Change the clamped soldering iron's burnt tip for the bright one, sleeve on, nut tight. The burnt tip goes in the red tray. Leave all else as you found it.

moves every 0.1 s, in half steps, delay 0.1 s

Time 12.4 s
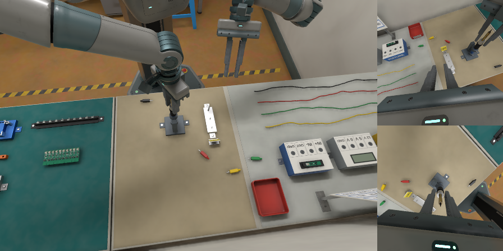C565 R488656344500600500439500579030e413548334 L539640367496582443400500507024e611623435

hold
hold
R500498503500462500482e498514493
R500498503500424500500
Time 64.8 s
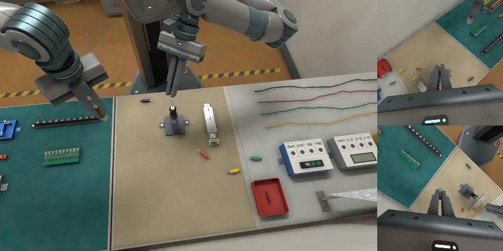C565 R439624321500600500579500561009e359559350 L487634342475582448410500543005e576615399

hold
hold
hold
hold
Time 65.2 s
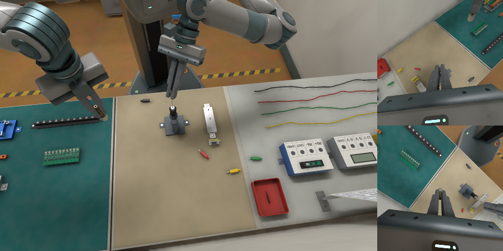C565 R439624321500600500579500561009e359559350 L487636342475582448410500543005e577618400

hold
L500500503
L499502504
L499506504
L500508503
L500510503
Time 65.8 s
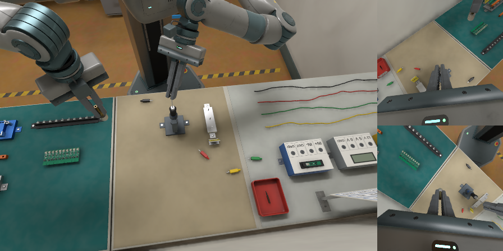C565 R439624321500600500579500561009e359559350 L487637343475582448410500543005e577618400

L500510503
L500510503
L500510503
L502510501
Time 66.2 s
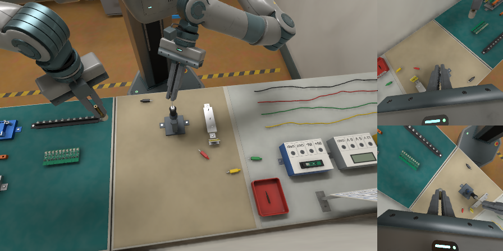C565 R439624321500600500579500561009e359559350 L487639343475582448410500543005e577619401

L500510503
L500510503
L500510503
L500510503
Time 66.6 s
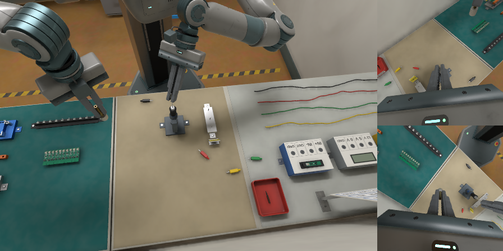C565 R439624321500600500579500561009e359559350 L487641343475582448410500543005e577621401

L500510503
L500510503
L500510503
L500508503
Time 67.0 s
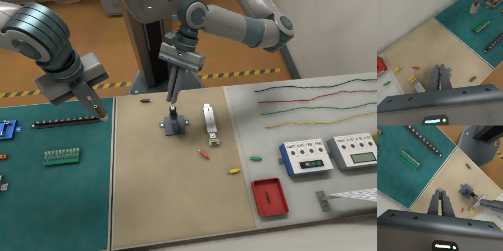C565 R439624321500600500579500561009e359559350 L487643343475582448410500543005e577622402

hold
hold
L502502501500500500534
hold
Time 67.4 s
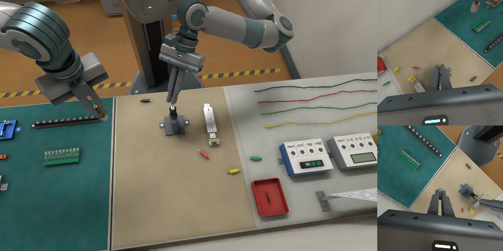C565 R439624321500600500579500561009e359559350 L487644343475582448410500543007e577623402

hold
L500498503
L499494504
L502476507
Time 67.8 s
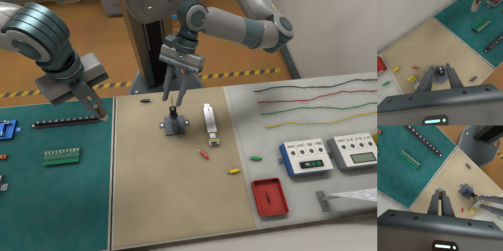C565 R439624321500600500579500561009e359559350 L487645343475582448410500543039e577623402

L507456513
L524434524500496500500
R505498504 L544426535500492500500
R521498512500498500500 L575450544500486500500
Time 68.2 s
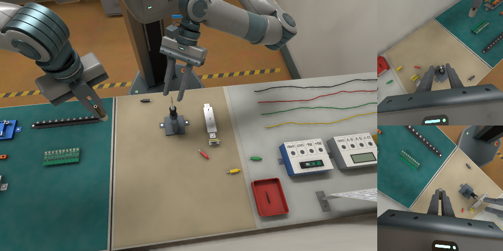C565 R439624321500600500579500561009e359559350 L489637345476582448409500542039e578620401

R544498525500494500500 L603482551502480501500
R579496539499488502500e561472472 L619508553502476501500
R604496552500484500500 L625518555500474500500
R619498559500482500500 L625522555500472500500
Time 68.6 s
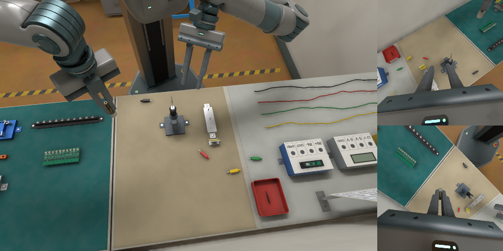C565 R447624325500600499577501564009e364556348 L506634353482582445405500531039e589617408

R624498562501482498500 L625520555501472498500
R626498564501482498500e620458468 L622520556501474498500
R626498564501482498500e625464471 L616518553501476498500
R624500562501482498500e627470475 L596516543500480500500
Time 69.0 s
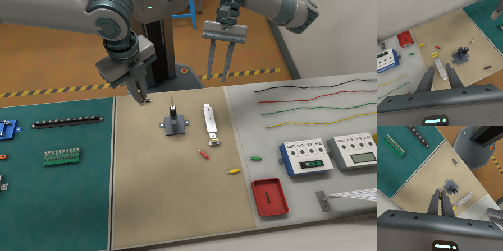C565 R471624336499600500568501573009e388546341 L530638363492582443401500514039e606621427

R615506558501484498500e622476482 L571512533500484500500
R583522540500488497500e591492485 L541506519
R547536524e555508485
R517538511e526516487
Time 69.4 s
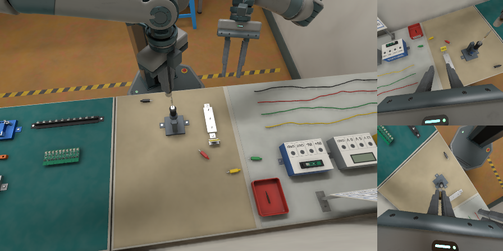C565 R487627343499600500563501578009e402542339 L539640367495582442400499508039e611622435

R502532504e513518490
R499522502500500500500e509514492
R499516502
R499510502
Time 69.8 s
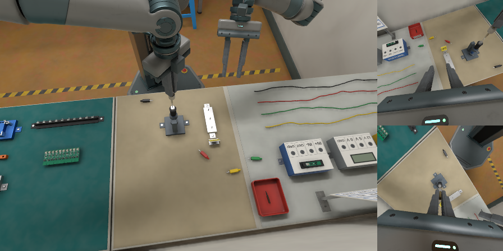C565 R488632344500600500562500578009e405545337 L539640367496582443400500507039e611622436

hold
hold
hold
hold
R500498503
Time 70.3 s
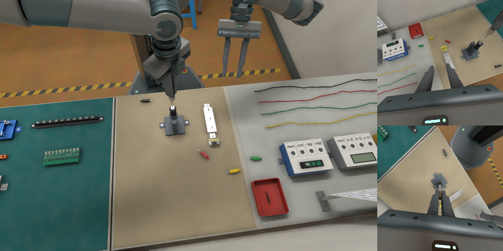C565 R488633344500600500562500578009e406545337 L539640367496582443400500507039e611622436

hold
R499498502 L499498502
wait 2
R499504502
R499508502
R499512502
R499510502
R499510502
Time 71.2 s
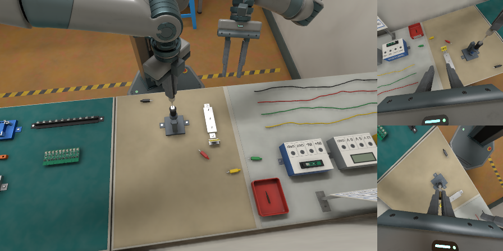C565 R488635344500600500562500578009e406546336 L539640367496582443400500507039e611622435

R499508502
R499510502 L499500502
hold
hold
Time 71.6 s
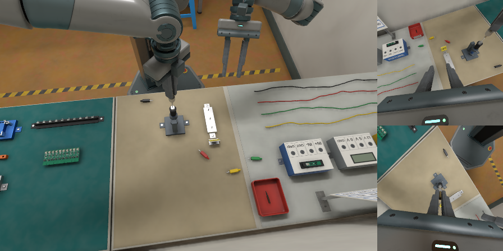C565 R488635344500600500562500578009e406546336 L539640367496582442400500507039e611622435

hold
R498502503
R496496502
hold
hold
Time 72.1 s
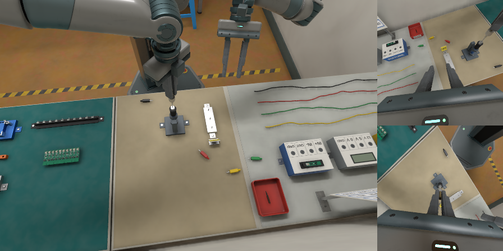C565 R488635344500600500562500578009e406546336 L539640367496582443400500507039e611622435

R499498504
R500502503
R500506503
R499510502
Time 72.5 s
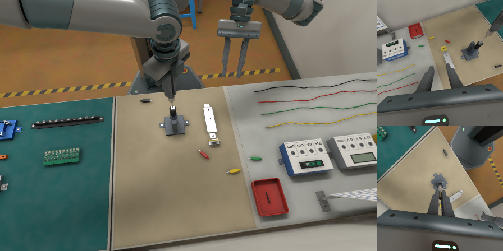C565 R487635344500600500562500578009e406546336 L539640367496582442400500507039e611622435

hold
hold
hold
R500502500
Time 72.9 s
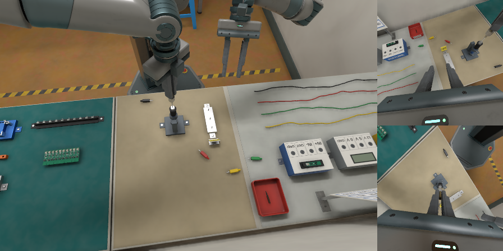C565 R487635344500600500562500578009e406546336 L539640367496582442400500507039e611622435

R500496500
hold
hold
R499498504
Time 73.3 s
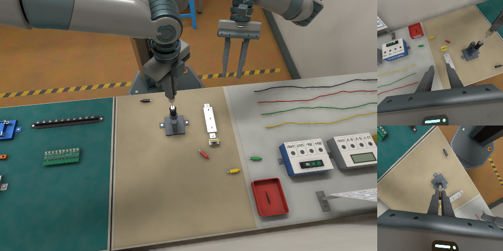C565 R487635344500600500562500578009e406546336 L539640367496582443400500507039e611622435

R498502503
R499508502 L499498502
R499510502
hold
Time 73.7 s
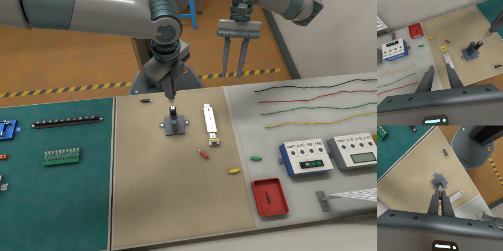C565 R487636344500600500562500578009e406546336 L539640367496582443400500507039e611622435

hold
hold
hold
R500516503
R500534503
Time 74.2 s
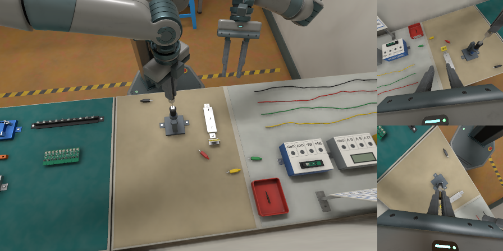C565 R487637344500600500562500578009e406546336 L539640367496582443400500507039e611622435

R499552502e514532483
R499556502e512536482
R499550502
R499538502
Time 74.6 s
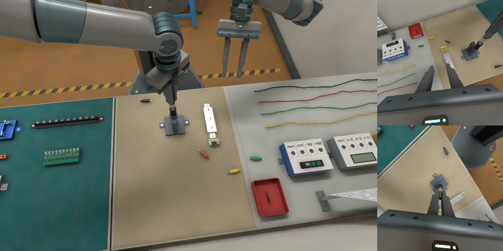C565 R487645344500600500562500578009e407550334 L539640367496582443400500507039e611622435

R499522502
hold
hold
hold
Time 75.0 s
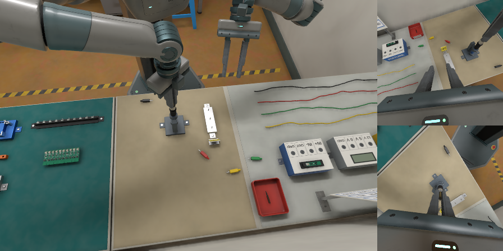C565 R487649344500600500562500578009e408553333 L539640367496582443400500507039e611622435

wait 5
R499500502500500500521
hold
hold
hold
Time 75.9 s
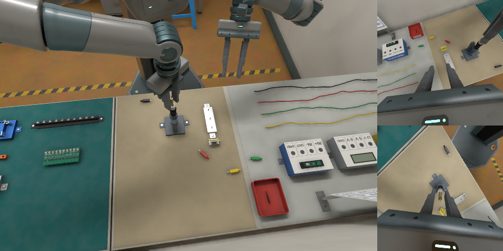C565 R487650344500600500562500578030e408553333 L539640367496582443400500507039e611622435

R499504502
R499516502
R499526502
R500530500
R500524500
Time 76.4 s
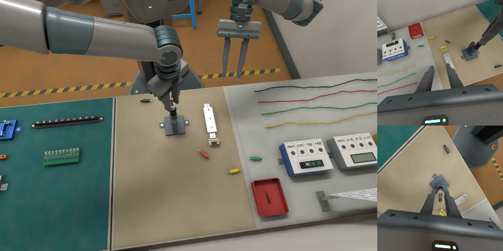C565 R487653344500600500562500578030e409554332 L539640367496582443400500507039e611622435

hold
hold
hold
hold
R499498502500536500471
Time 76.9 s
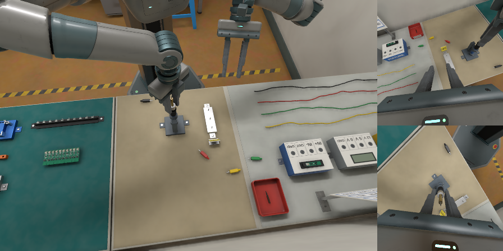C565 R487655344500600500562500578030e409555332 L539640367496582443400500507039e611622435

R499498502498576499500e508492503
R498498499497610500500
R498498499499628502500e512482507
R498498499499636502500
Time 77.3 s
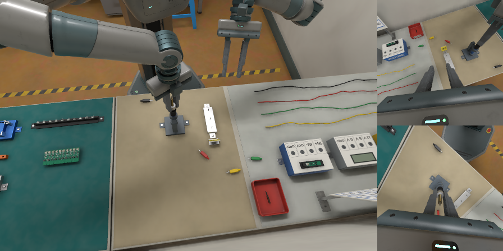C565 R487655344500600500585500553020e410554332 L539640367496582442400500507039e611622435

R498498499499640502500e515476510
R498498499497642500500
R497498498497642500500e511484506
R496498499499642502500e506494502
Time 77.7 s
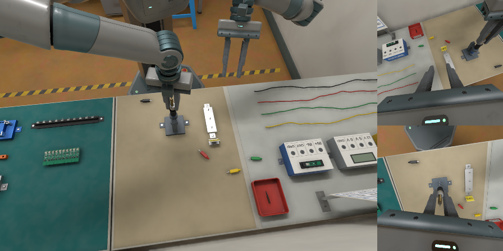C565 R488655344500600500597500475020e412549334 L539640367496582442400500507039e611622435

R496498499499642502500e501502498
R496498499499642502500e501502498
R496498499499640502500e504502498
R496498499499640502500e504502498
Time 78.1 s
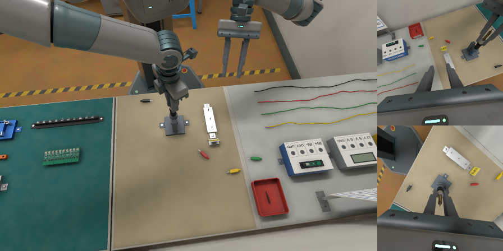C565 R488655344500600500546500411020e412548334 L539640367496582443400500507039e611622435

R497498500499640502500e504502498
R497498500499642502500e504502498
R496498502499642502500e504502498
R496498502499642502500e504502498
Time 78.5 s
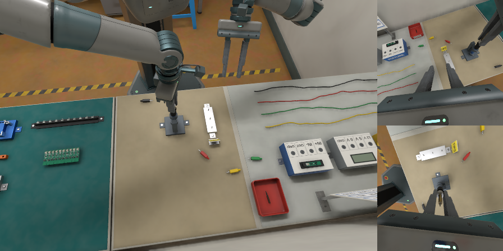C565 R488655344500600500466500406020e413548334 L539640367496582443400500507039e611622435

R496498502500642500500e503502500
R496498502499642502500e504502498
R496498502499640502500e504502498
R498498503499640502500e504504498
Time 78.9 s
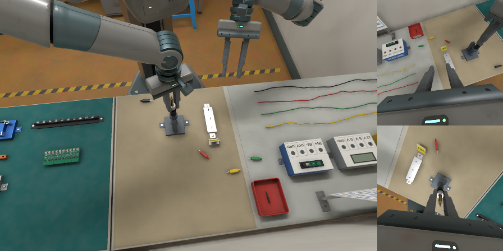C565 R488655344500600500407500462020e412548334 L539640367496582443400500507039e611622435

R498500503500640500500e504504498
R498500503500640500500e506502499
R498500503500634500500e506502499
R499498502499594502500
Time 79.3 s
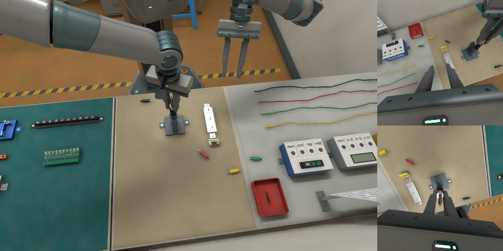C565 R487655344500600500410500543020e412548334 L539640367496582443400500507039e611622435

R499498502500550500500
hold
hold
hold
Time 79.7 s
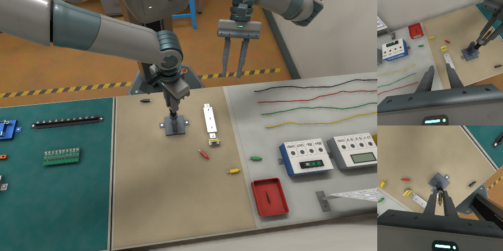C565 R487655344500600500435500576020e413548335 L539640367496582443400500507039e611622435

hold
R500498503500466500510e501516493
R500498503500430500500
R499500502500396500500e493530487
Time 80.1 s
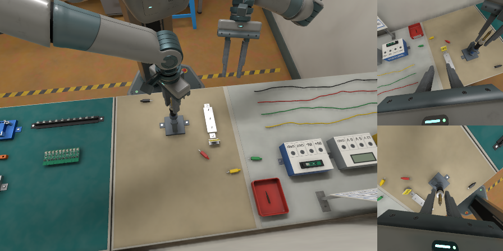C565 R487655344500600500428500569030e412548334 L539640367496582443400500507039e611622435

R499500502500380500500
R499498502500374500500e494532488
R499498502500370500500
R499498502500370500500e496532489
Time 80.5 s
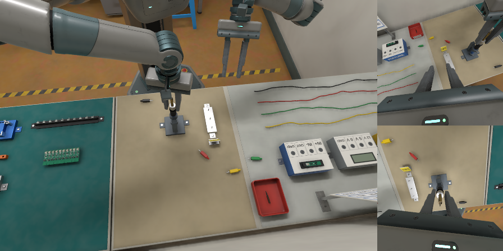C565 R487655344500600500400500507030e411552333 L539640367496582443400500507039e611622435

R499498502500370500500
R500498503500370500500e496528489
R500498503500368500500
R500498503500368500500e506502499
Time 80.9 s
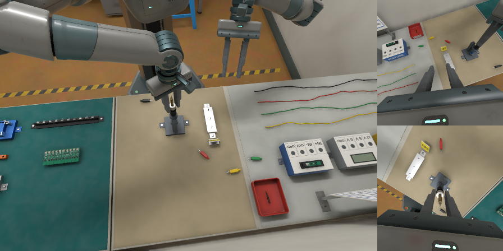C565 R488655344500600500431500428030e409557331 L539640367496582443400500507039e611622435

R499498502500368500500
R499498502500370500500
R499498502500370500500
R499498502500370500500
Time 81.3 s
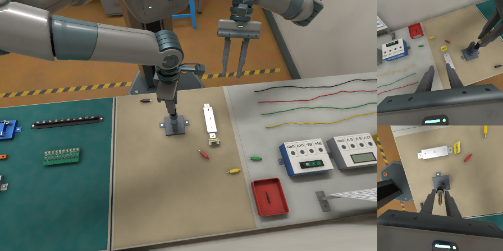C565 R487655344500600500492500400030e409557331 L539640367496582443400500507039e611622435

R499498502500368500500e504498501
R500498503502368501500
R500498503500368500500
R500498503500370500500
